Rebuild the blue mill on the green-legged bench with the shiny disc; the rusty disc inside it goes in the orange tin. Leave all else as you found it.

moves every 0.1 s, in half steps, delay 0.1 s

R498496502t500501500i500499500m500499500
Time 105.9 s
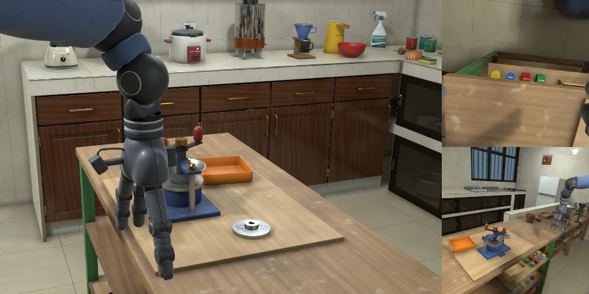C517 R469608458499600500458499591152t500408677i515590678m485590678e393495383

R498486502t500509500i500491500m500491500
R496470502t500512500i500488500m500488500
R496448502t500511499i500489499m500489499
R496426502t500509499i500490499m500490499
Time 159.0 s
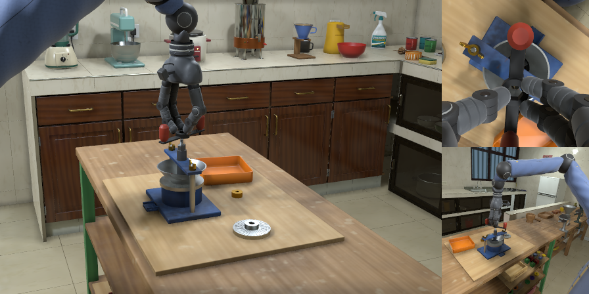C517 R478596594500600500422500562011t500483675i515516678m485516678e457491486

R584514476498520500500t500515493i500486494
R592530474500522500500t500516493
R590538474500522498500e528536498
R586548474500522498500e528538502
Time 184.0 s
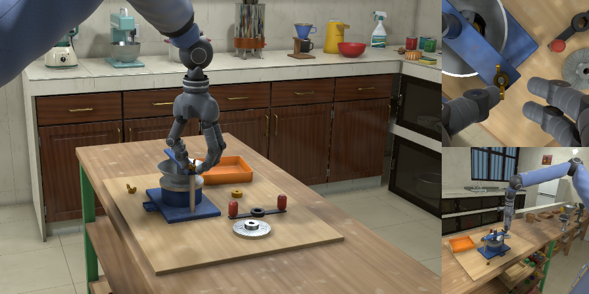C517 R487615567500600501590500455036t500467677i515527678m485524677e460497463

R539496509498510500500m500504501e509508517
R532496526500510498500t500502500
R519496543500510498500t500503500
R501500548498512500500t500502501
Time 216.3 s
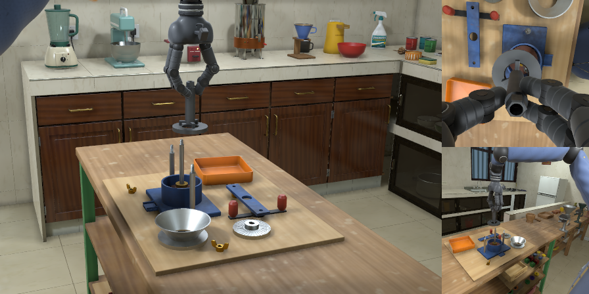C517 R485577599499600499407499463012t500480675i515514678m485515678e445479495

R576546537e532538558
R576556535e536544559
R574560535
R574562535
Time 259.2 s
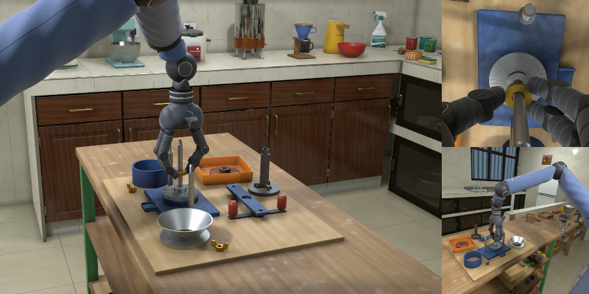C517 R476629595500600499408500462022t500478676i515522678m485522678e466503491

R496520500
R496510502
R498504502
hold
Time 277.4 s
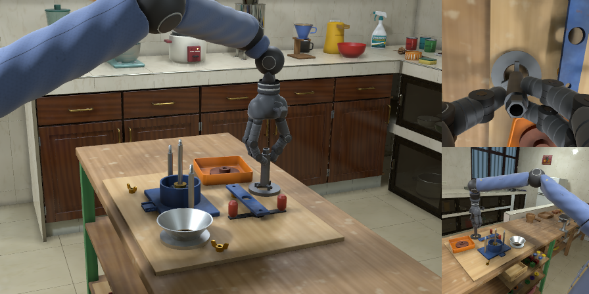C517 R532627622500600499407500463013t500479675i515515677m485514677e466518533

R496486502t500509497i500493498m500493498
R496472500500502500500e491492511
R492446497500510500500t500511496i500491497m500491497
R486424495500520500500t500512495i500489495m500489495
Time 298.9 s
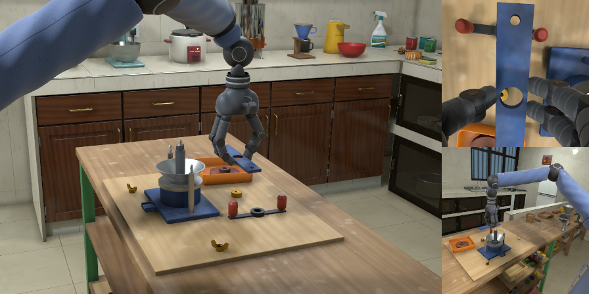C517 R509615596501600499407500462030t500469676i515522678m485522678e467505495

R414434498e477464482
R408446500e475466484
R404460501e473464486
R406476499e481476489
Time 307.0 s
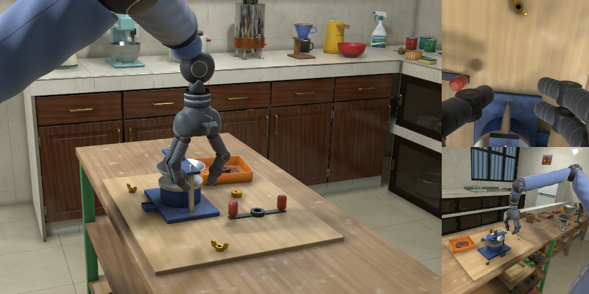C517 R488622557500600498410499457048t500464677i515534678m485534678e463504456

R526552422500494500500e505542434
R521544433500496500500e502536442
R514534449
R506520470500498500500
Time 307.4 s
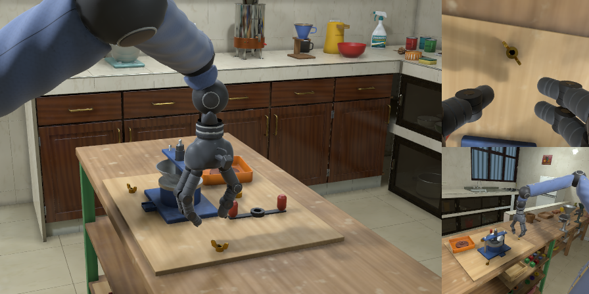C517 R495635538499600499411499455048t500464677i515534678m485534678e464514439

R501506490
hold
hold
R498518502498502498500t500506500i500495500m500495500
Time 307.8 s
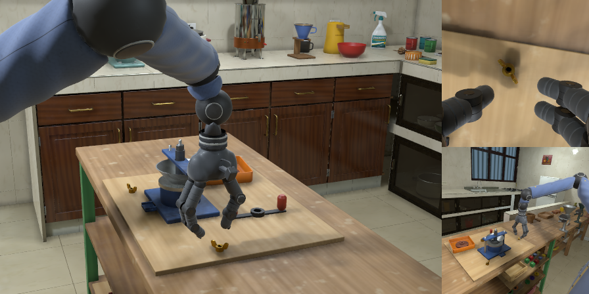C517 R495637536499600499411499454048t500464677i515534678m485534678e464515438

R498536500498504498500t500513500i500488500m500488500e520538497
R498540500t500513500i500488500e525552490
R498530500t500511500i500488500m500488500e519542491
R498514500t500507498i500495499m500495499
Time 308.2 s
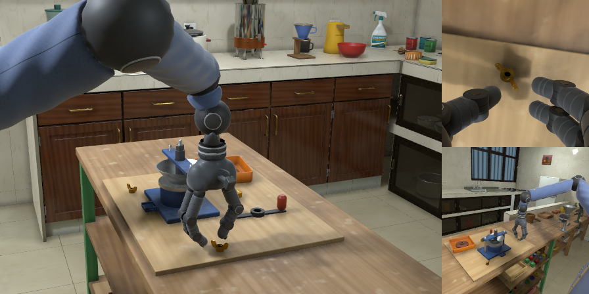C517 R496644536500600498411499455029t500474677i515525678m485525678e468521438

Rt500503500i500497500m500498500
Rt500506498i500496499m500496499
R496496502t500513495i500490497m500490497
Rt500504500i500496500m500496500
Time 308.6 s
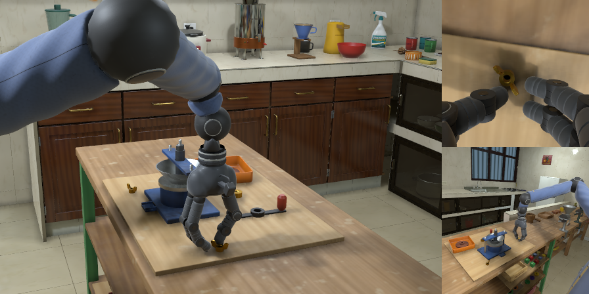C517 R496646536500600498411499455013t500482676i515518678m485519677e469523438

Rt500501502i500497501m500498501
Rt500498503i500499502m500500502
Rt500502501i500497501m500497501
Rt500504500i500495500m500496500
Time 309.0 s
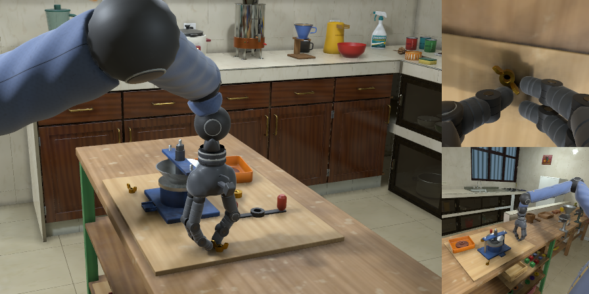C517 R496646536500600498411499455006t500486676i515514678m485515678e469523438

Rt500504500i500495500m500495500
Rt500504500i500495500m500495500
Ri500496500m500495500
Rt500504498i500496498m500498499
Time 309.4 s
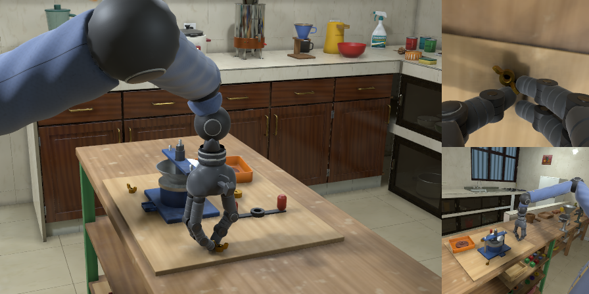C517 R496646536500600498411499455000t500490677i515510679m485509678e469523438

Rt500507496i500494496m500497497
Rt500508496i500493496m500496497
hold
Rt500507497i500492497
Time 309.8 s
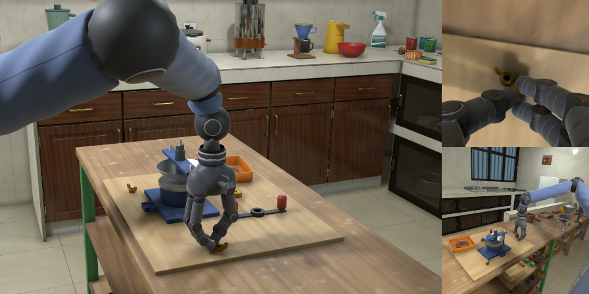C517 R496646536500600498411499455000t500492675i515509678m485506676e469523438

Rm500497499
hold
hold
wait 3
R498486502
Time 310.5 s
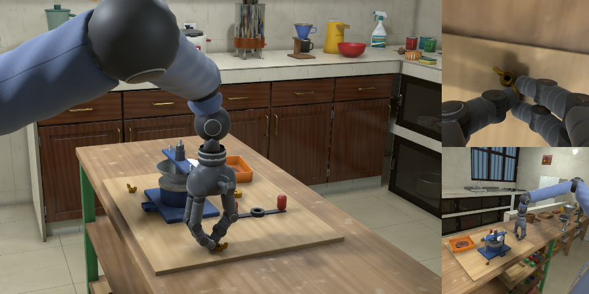C517 R496646536500600498411499455000t500493675i515509678m485506676e469523438

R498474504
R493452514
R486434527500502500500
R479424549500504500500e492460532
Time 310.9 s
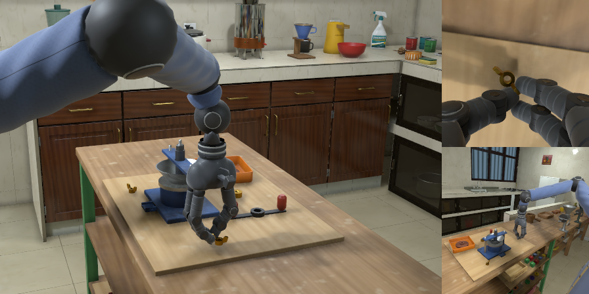C517 R495640537500600499411499455000t500493675i515509678m485506676e467521438

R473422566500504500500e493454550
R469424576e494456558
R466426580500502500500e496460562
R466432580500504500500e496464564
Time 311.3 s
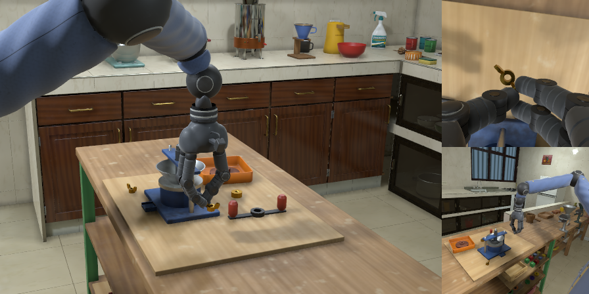C517 R489622552500600499409500458000t500494675i515506677m485506676e465508451

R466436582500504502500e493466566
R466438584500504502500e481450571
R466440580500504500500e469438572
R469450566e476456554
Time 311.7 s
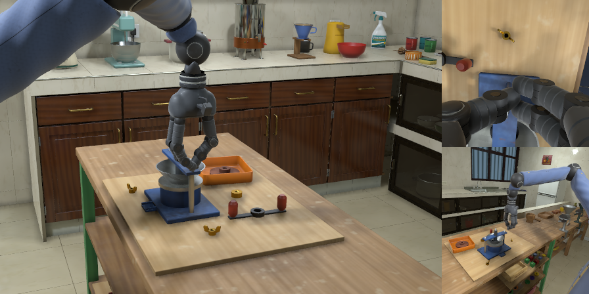C517 R483610568500600498408499460000t500494675i515506677m485506676e462500464

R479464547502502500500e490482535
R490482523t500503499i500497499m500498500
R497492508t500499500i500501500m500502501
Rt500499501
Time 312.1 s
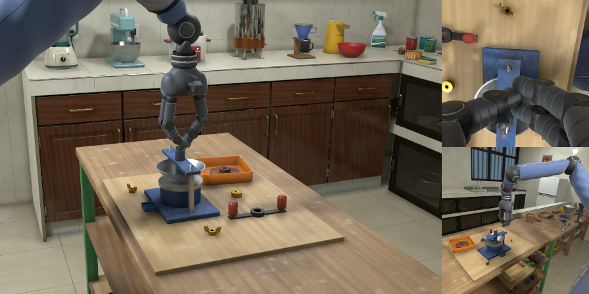C517 R478602579500600499408499462000t500494675i515506677m485507677e458493473

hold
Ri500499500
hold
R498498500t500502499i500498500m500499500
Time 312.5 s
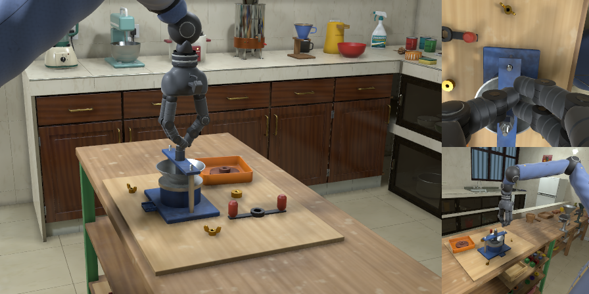C517 R478602579500600499408499462000t500493676i515507677m485508677e458493473

R505506486500496500500t500498500i500502500m500502500
R512516469500492500500t500490501i500509501m500509501
R519530451500486500500t500485501i500514501m500513501
R526542440500482498500t500487501
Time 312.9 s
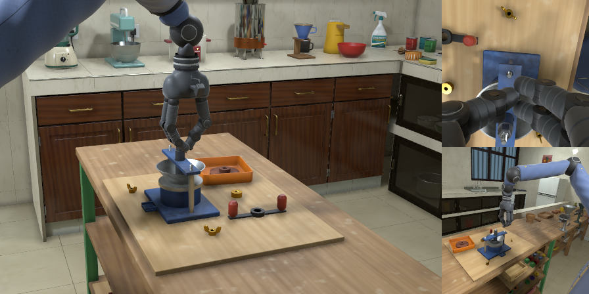C517 R481605574500600499409499458001t500488676i515511678m485512677e459495467

R526552440500482498500e513528455
R526558444498482500500m500503500e515530459
R522566449498482500500e519536463
R519572455500482498500e520540467
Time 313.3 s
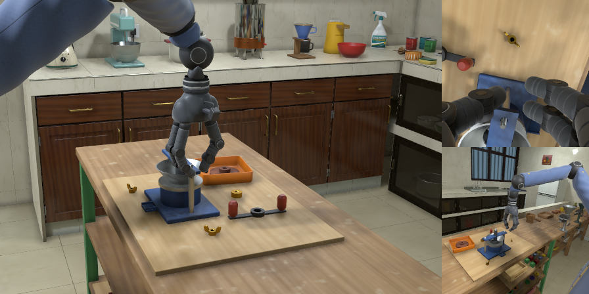C517 R487618561500600499416499445021t500478677i515521678m485521678e462502458

R514572467500482498500e522540477
R508570478500484500500
R503552490500488498500e527546490
R498534496500492498500e527550488
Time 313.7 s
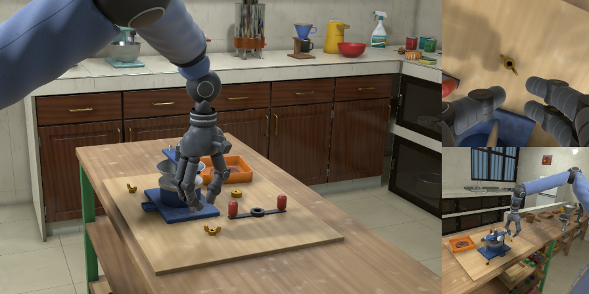C517 R491634554500600499424499435021t500478677i515521678m485521678e467511454

R498516498e519536493
R498504500500498500500e508516497
Re504508500
hold
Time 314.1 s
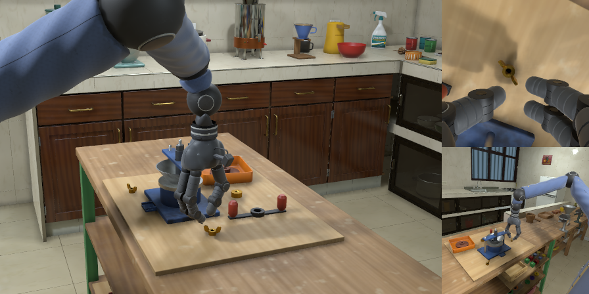C517 R491637554500600499426499432021t500478677i515521678m485521678e469515453

hold
hold
R498516502500506500500t500506500i500494500m500495500
R498534504500512500500
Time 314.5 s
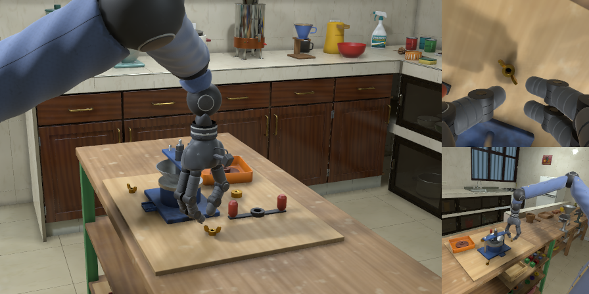C517 R491638554500600499426499433021t500478677i515521678m485521678e469515453

R500538502t500506500i500494500m500495500
R498530502t500506500i500494500m500495500
R496514500t500506500i500494500m500495500
Rt500506500i500494500m500495500
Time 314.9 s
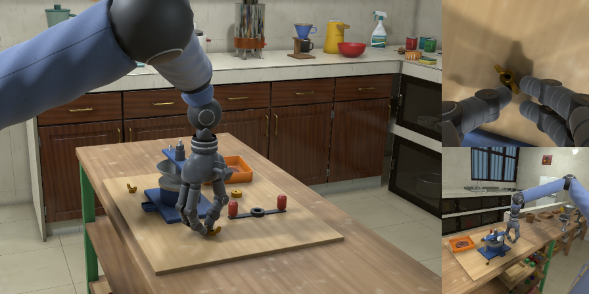C517 R491646554500600499423499436006t500485677i515513679m485515678e472520455

R498498502t500505500i500494500m500495500
R498498502m500495500
Rt500501499i500498499m500498500
Rt500504498i500496498m500498499
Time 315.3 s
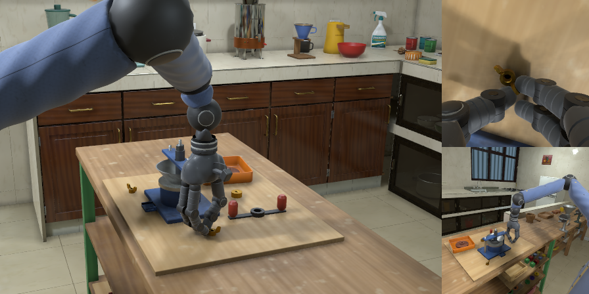C517 R491646554500600499423499436000t500490677i515509679m485509678e473520454

Rt500508496i500493496m500497497
Rt500510495i500491496m500495497
Rt500509496
R498496502
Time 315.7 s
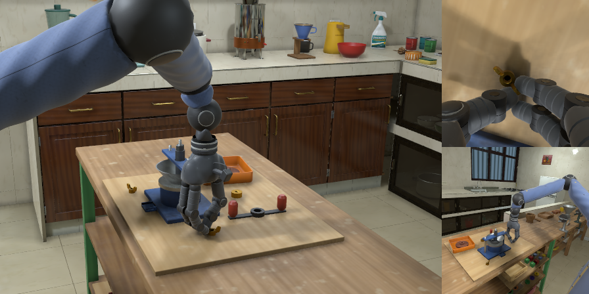C517 R491646554500600499423499436000t500492676i515508678m485506676e473520454

R498488502i500491496
R498478502t500507497
R496460502500504500500e488480497
R496448502500506500500
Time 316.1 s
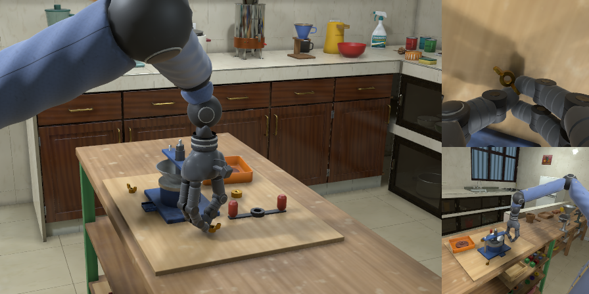C517 R491643554500600499423499437000t500493676i515508678m485506676e472519454

R496464502
R498488502498502500500
hold
R498498502
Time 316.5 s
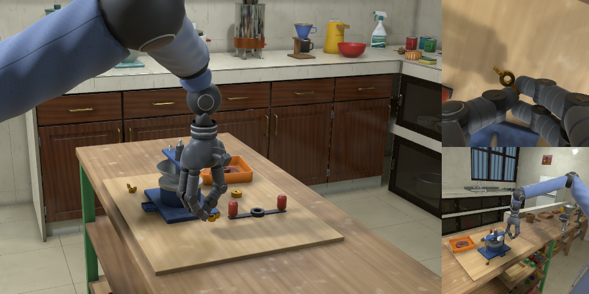C517 R491637554500600498421499439000t500493676i515508678m485506676e470515454

R496494500
R496484502500502500500
R496472506500504500500
R493452512498508500500
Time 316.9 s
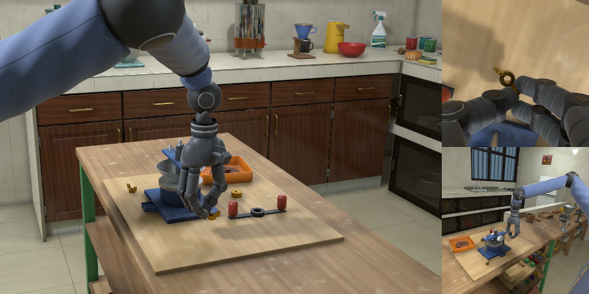C517 R491635555500600499420499440000t500493676i515508678m485506676e469515454

R488434521496510500500
R482424533494512502500e483458539
R477420544494516502500e482454551
R472422554494516502500e472440562
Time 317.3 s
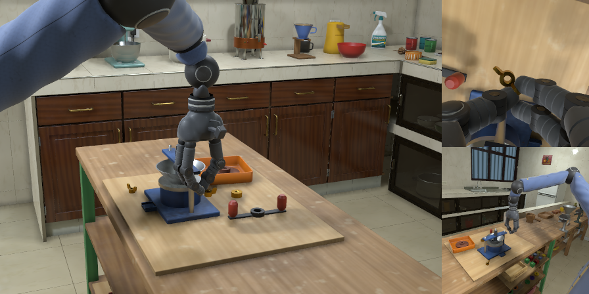C517 R487619562499600495414497449000t500493676i515508678m485506676e465505461

R470426556494514502500e461430571
R470432560494514500500e467444570
R470442560494514500500e479464565
R475464548496510502500e480470557
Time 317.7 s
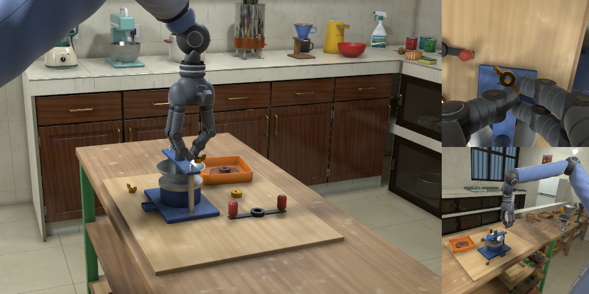C517 R481604574498600491409494459000t500493676i515508678m485506676e457492477

R482484535498508502500e477470544
R489492519e484482527
hold
R498498502
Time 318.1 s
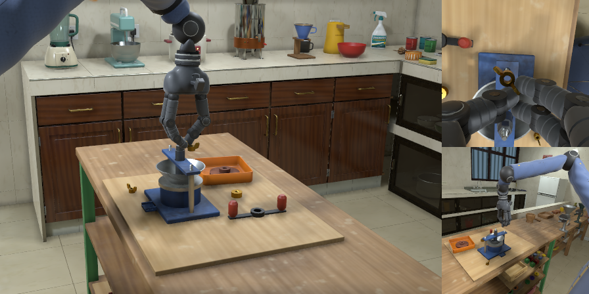C517 R479602579497599490408493462000t500493676i515508678m485506676e453487483

hold
hold
R496496502
R496498502i500490495
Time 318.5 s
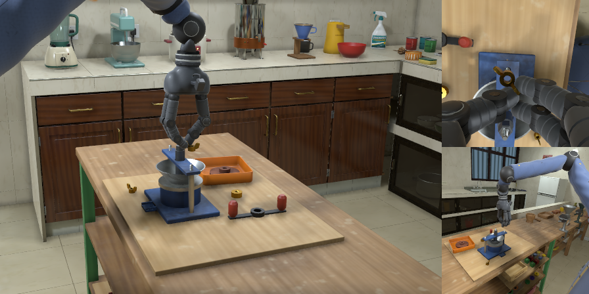C517 R479602579497599490408493462000t500493676i515508678m485506676e454487483

R496508500500500498500
R496518500
R498526502
R498528502
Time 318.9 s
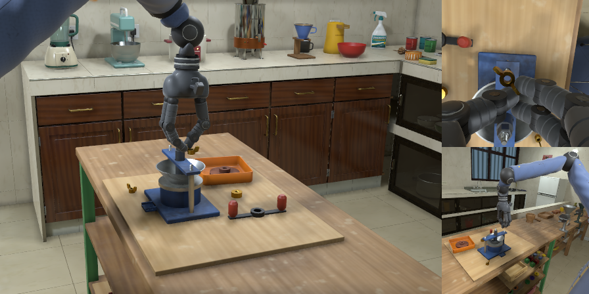C517 R479605579498599490408494462000t500493676i515508678m485506676e455488483

R496524500
R496516500
R496510500
R498508502
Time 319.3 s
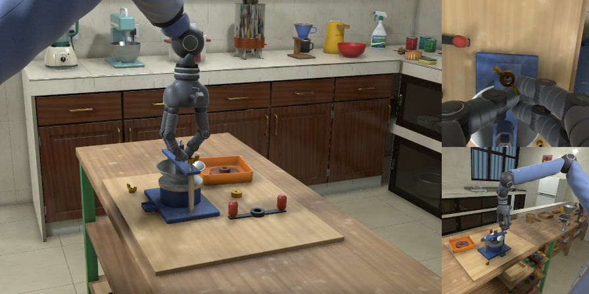C517 R478611579498599490408494462000t500493676i515508678m485506676e457491483

R498508502
R498508502
R498506500
R498504500
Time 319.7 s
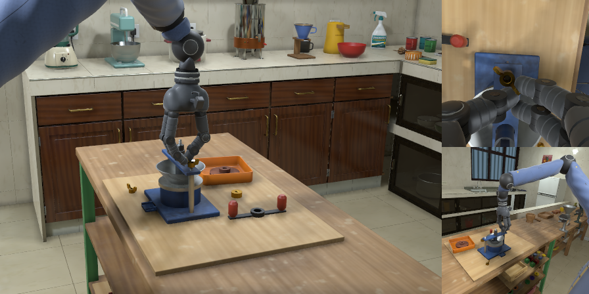C517 R479613579497599490408494462000t500493676i515508678m485506676e459493484

hold
R496498502
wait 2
Rt500503499i500495498m500499500
Rt500499500i500499500m500499500
Rt500498500i500502500m500502500
Rt500497500i500503500m500503500
Rt500496500i500504500m500505500
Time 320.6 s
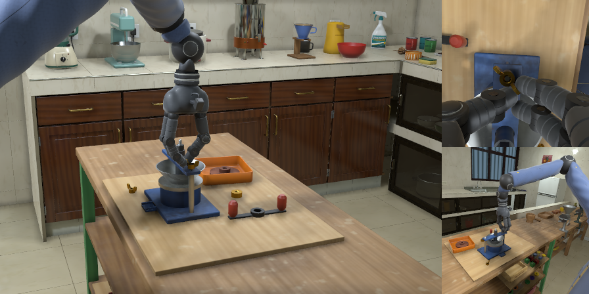C517 R478614579498599490408494462000t500491676i515510678m485507676e459493484

Rt500490500i500508500m500509501
Rt500482500i500517499m500518501
Rt500481501i500518500m500519502
Ri500513500
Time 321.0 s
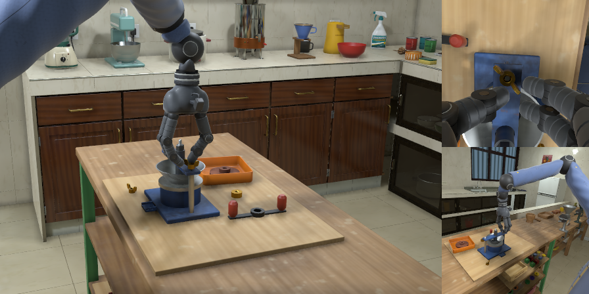C517 R478614579498599490408494462026t500475676i515524678m485523677e459493484

hold
Rm500503500
hold
R503496490504498498500
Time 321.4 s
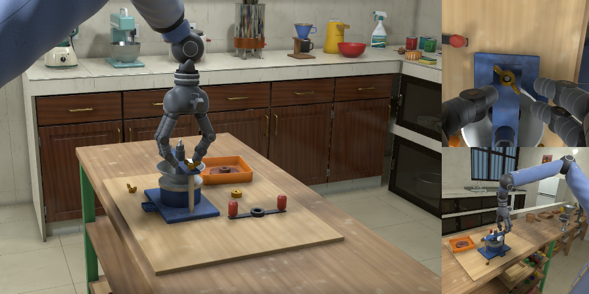C517 R478614579498599490408494462039t500468677i515530678m485530678e459493484

R512496469514496495500
R511496455516494495500e502514408
R503496452508492499500e497506432
R489496463502492500500e497504456
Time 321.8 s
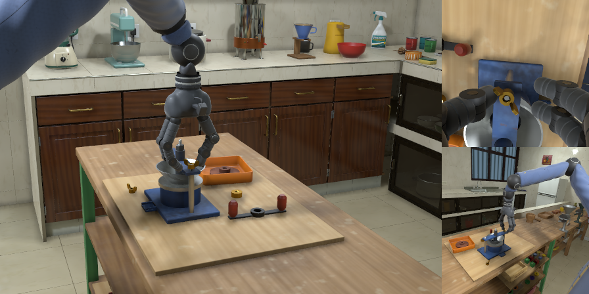C517 R481614571500600499410500457040t500467677i515530678m485530678e459494468

R472496470500494500500e495500464
R459498481498494500500
R454498499498492500500
R459498517500492500500t500503499
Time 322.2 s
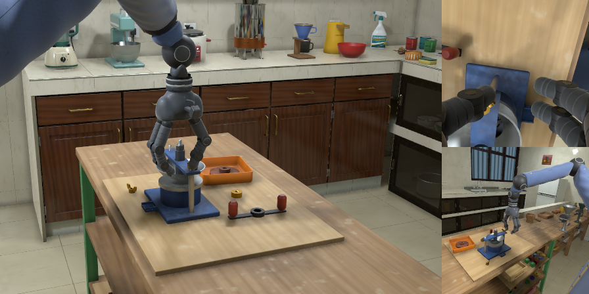C517 R475614566500600499411500453042t500466677i515530678m485530678e457494463

R470498534500492500500t500504499
R487498545500492500500t500502499
R507498547500492500500
R524498536500492502500e506502532
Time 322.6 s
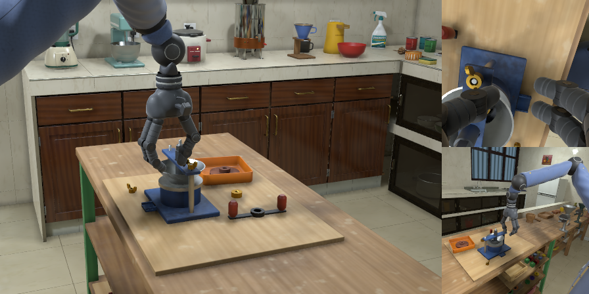C517 R471614574501600499415500448037t500471676i515530678m485530678e458493471

R537498519500492500500t500497501
R540498499500492500500
R537498481500492500500t500496501
R528498468500492498500t500496501
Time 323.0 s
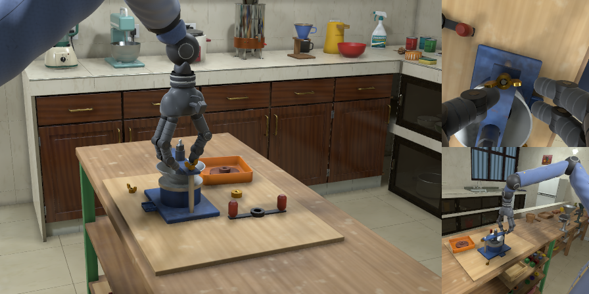C517 R480614575500600498418499443038t500470676i515530678m485530678e458493472

R513498459500494498500
R495498458500494500500t500498500
R477498462500492500500e491498461
R463498477500492500500t500502500
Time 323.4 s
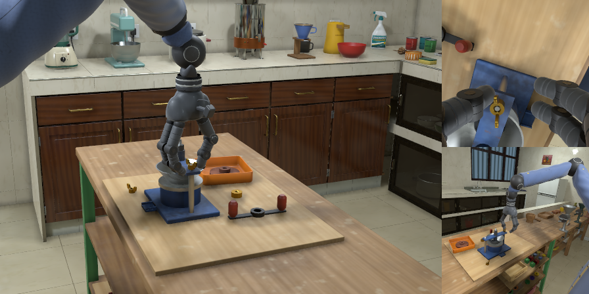C517 R480614566500600499422500438044t500464677i515530678m485530678e457493463

R454496495500494500500
R457496513498494500500t500505499
R464498532498492500500t500504499
R479498545500490500500t500503499
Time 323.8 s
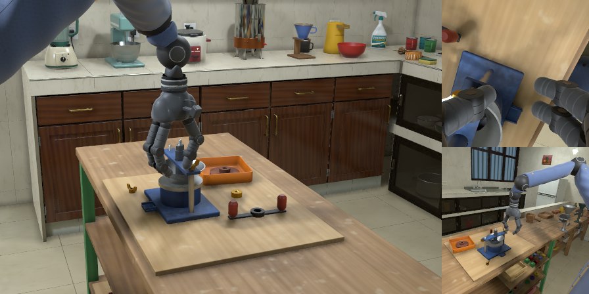C517 R472614567501600499425500434039t500468676i515530678m485530678e456492465

R499498546500490500500e505498538
R519500537500492500500e505500536
R534500524500492500500t500498501e508506523
R542498507500492500500t500497501e510508507
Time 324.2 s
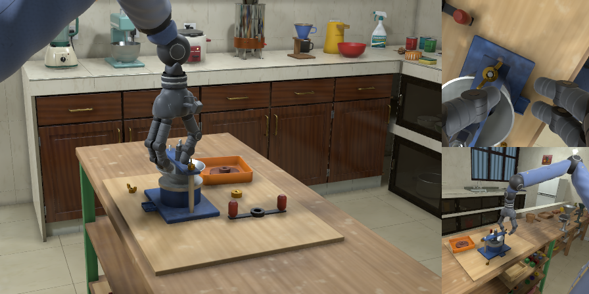C517 R474614575501600499429500430037t500471676i515530678m485530678e457491471

R539498489500494500500t500496501e507508490
R532498472500494500500e510516473
R519498461500492498500t500497501e517530457
R503498458500492498500e515528451
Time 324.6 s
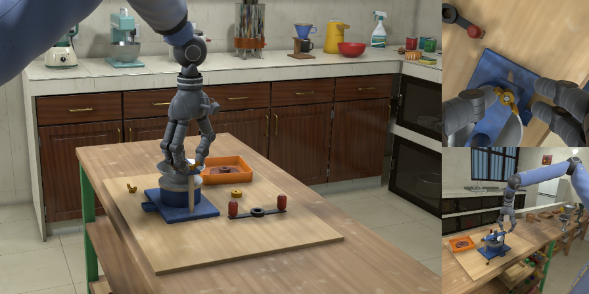C517 R483614570500600499434500425041t500466677i515530678m485530678e459495467

R483498459500494500500
R466496472500494500500
R455496489498492500500t500503499
R455498509498492500500t500504499
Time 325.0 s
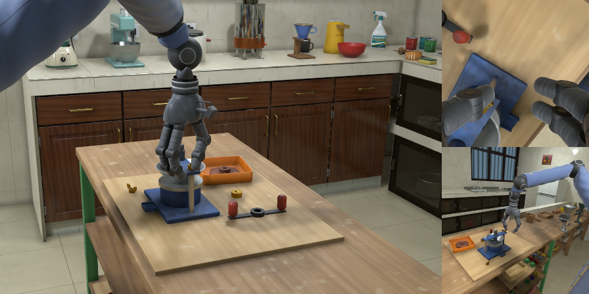C517 R478614563501600499438500422043t500465678i515530678m485530678e459496460

R460498527500492500500t500504499
R473498538500492500500
R493498546500492502500t500501500e505496542
R513500541500492502500t500499500
